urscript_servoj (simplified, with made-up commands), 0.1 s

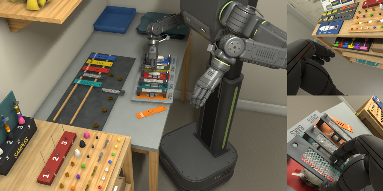R joints -45 17 8 134 48 -65 -53, 226 -193 904, 0 2 -100, 61 80 2, 34, tips 13 15 104, 20 61 105, 5 62 105, -8 35 47, -18 35 43. L joints 117 104 -102 136 -109 77 -137, 380 390 1206, 0 0 -100, -99 -17 0, 81, tips 13 10 103, 18 -89 104, 3 -90 105, -11 -90 102, -24 -88 86. Torso joints 874. Base. Camera 958 1016 1963, -35 -65 -67, -87 49 -2
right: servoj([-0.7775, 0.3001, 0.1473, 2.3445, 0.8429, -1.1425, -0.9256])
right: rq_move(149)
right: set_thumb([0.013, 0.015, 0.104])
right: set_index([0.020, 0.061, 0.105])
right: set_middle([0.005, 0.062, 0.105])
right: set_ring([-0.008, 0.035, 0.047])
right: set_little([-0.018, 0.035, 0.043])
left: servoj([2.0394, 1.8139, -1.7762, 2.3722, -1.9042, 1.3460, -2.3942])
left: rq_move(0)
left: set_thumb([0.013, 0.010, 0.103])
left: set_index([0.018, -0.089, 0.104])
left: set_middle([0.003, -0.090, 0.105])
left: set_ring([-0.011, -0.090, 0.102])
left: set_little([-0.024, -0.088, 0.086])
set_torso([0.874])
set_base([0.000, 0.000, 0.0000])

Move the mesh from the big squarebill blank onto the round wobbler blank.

right: servoj([-0.7746, 0.2958, 0.1336, 2.3183, 0.8419, -1.1205, -0.9425])
right: rq_move(195)
right: set_thumb([0.014, 0.027, 0.102])
right: set_index([0.019, 0.056, 0.104])
right: set_middle([0.005, 0.056, 0.104])
right: set_ring([-0.008, 0.035, 0.048])
set_base([0.000, 0.000, 0.0001])
